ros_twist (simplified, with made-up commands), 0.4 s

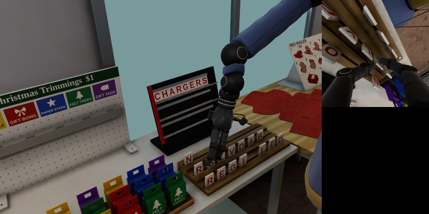R 542 -120 61, 6 33 -94, -63 74 22, 30, tips 0 -12 176, 15 19 178, -15 62 178. Camera 78 490 627, 69 -58 -43, -67 -74 -9

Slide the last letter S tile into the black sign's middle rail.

twist: {linear: {x: -0.002, y: 0.001, z: -0.005}, angular: {x: 0.00, y: 0.00, z: 0.00}}
gripper: {position: 0.027}
thumb: {thumb_x: 0.000, thumb_y: 0.006, thumb_z: -0.002}
index: {index_x: 0.000, index_y: -0.018, index_z: -0.004}
middle: {middle_x: 0.000, middle_y: 0.000, middle_z: 0.000}
